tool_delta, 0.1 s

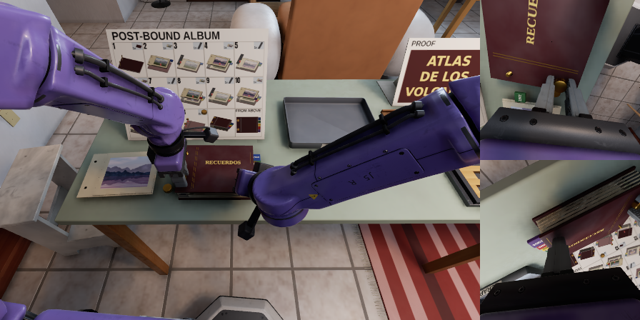R 17 482 299, -22 76 61, -95 -32 5, 0. L -144 485 309, 0 100 0, 5 0 -100, 23. Base. Head 4 53. Camera 545, 0 80 60, 100 0 0

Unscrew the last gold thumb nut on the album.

R502499503500501500500 L500499501500500498490 E500500
